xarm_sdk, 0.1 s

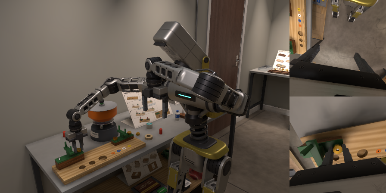R 456 -473 95, 0 0 -100, -100 -1 0, 28. L 276 -38 392, 0 0 -100, 0 100 0, 110. Base. Camera 939 638 773, -63 -71 -31, -74 67 -3
right.set_servo_cartesian([456.0, -473.5, 95.0, 179.8, -0.1, -89.3])
right.set_gripper_position(215)
left.set_servo_cartesian([276.3, -37.6, 392.2, -179.9, -0.1, -179.9])
left.set_gripper_position(850)
base.move(0.0, 0.0, 0.0)

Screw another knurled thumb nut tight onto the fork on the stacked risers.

right.set_servo_cartesian([456.0, -473.5, 94.0, 179.8, -0.1, -116.3])
right.set_gripper_position(0)
left.set_servo_cartesian([276.3, -37.5, 392.3, -179.8, 0.0, -179.9])
